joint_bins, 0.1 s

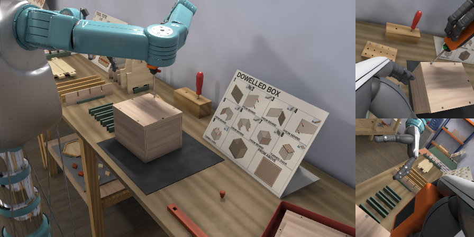R joints 69 70 -59 90 118 -78 -50, 432 -342 314, -10 11 -99, 38 92 6, 34, tips 2 22 122, 22 68 124, 6 72 127. L joints 70 9 -75 90 81 -59 79, 372 -163 287, -62 -58 -52, -78 37 51, 96, tips 16 13 123, 21 -104 125, 4 -106 126. Torso joints 458. Base. Camera -672 -934 739, 80 35 -48, 41 -91 1

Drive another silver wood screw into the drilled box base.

128 128 128 128 128 128 128 50 128 128 128 128 128 128 128 128 128 128 128 128 127 128 128 128 255 128 128 128 128 128 128 128 128 128 128 128 128 128
